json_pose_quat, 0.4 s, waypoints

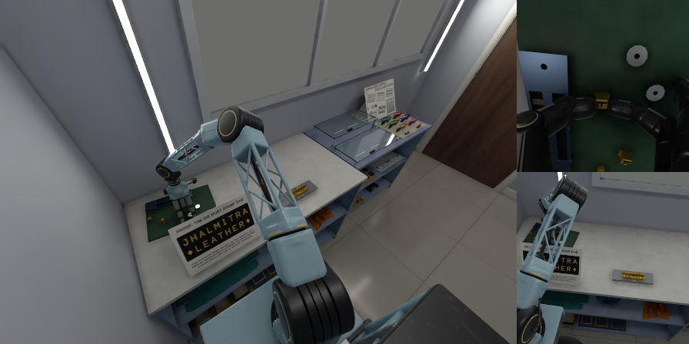R 812 154 831, 0 0 -100, -100 5 0, 15, tips 0 -21 158, 30 99 174, 0 17 160, -30 107 171. Base. Camera 11 161 1730, 62 -37 -69, -52 -86 0
{"arm": {"position": [0.812, 0.154, 0.831], "rotation": [0.002, -0.688, 0.726, 0.000], "gripper": 0.015, "thumb": [0.000, -0.021, 0.158], "index": [0.030, 0.099, 0.174], "middle": [0.000, 0.017, 0.160], "ring": [-0.030, 0.107, 0.171]}, "base": [0.000, 0.000, 0.000]}

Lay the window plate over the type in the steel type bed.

{"arm": {"position": [0.812, 0.154, 0.836], "gripper": 0.016, "index": [0.030, 0.122, 0.159], "middle": [0.000, 0.018, 0.160], "ring": [-0.030, 0.123, 0.158]}}
